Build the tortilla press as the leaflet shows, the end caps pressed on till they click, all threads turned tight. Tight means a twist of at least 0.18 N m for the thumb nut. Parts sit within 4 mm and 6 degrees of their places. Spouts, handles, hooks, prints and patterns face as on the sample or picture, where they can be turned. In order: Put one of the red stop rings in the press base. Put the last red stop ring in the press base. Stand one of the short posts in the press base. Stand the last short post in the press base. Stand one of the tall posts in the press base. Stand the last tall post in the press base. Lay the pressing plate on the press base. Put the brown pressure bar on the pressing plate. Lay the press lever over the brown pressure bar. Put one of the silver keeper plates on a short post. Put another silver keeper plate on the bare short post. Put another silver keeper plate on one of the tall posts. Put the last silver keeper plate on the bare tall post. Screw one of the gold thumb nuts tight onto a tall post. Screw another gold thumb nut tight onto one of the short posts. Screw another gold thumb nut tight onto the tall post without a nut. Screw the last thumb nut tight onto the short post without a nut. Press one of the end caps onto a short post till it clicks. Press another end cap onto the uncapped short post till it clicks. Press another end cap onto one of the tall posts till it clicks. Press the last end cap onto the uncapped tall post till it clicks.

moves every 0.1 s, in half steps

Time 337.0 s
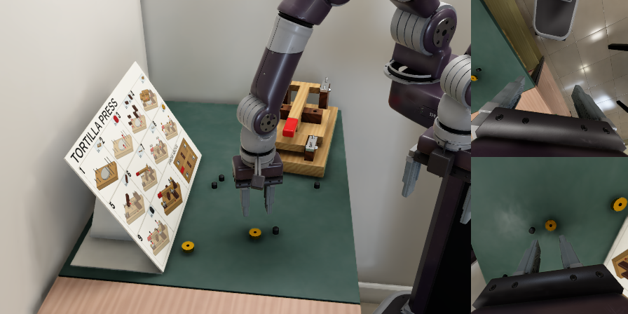C534 R509671455500600500402500482039e541554475 L585637421500600500573501432094e628526433

R496520452498486500500
R499508478498492502500
hold
hold
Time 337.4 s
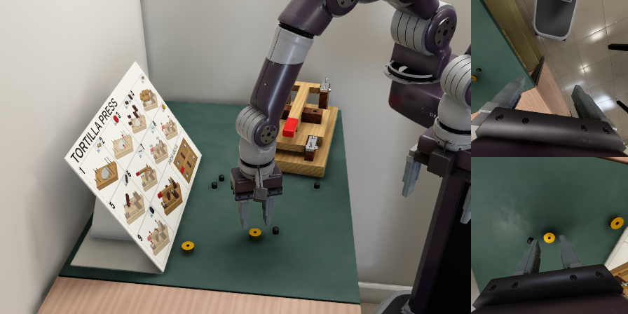C534 R508673451499600499403499477039e540557472 L585637421500600501573501432094e628526433

hold
R502500500
R502504500
R502512500
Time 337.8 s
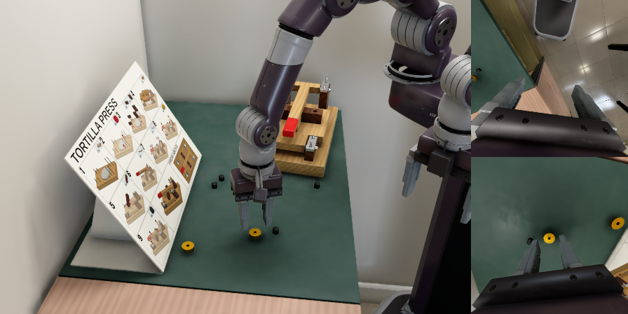C534 R508674451499600499403499477039e540558471 L585637421500600501573501432094e628526433

R502522502500502498500
R502532502
R502534500
R502528500
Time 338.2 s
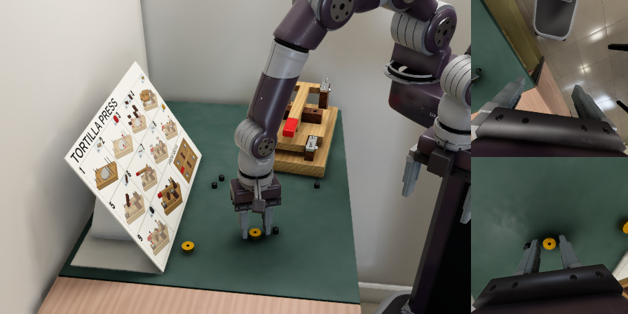C534 R508681451500600499402500478039e538563471 L585637421500600501573501432094e628526433

R502516500
hold
hold
R502498500500500500461
